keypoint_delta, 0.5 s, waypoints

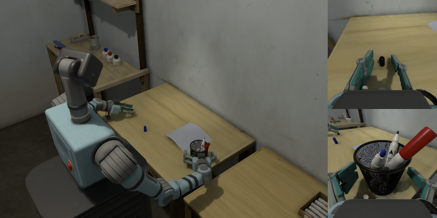R 140 1097 1157, -1 34 94, 100 0 1, 120. L -236 1107 1564, 77 48 42, 48 0 -88, 46. Camera 1139, -2 58 82, 100 3 0

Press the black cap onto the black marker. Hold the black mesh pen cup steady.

R500499500540501500460501499 L500500500482500535519500467
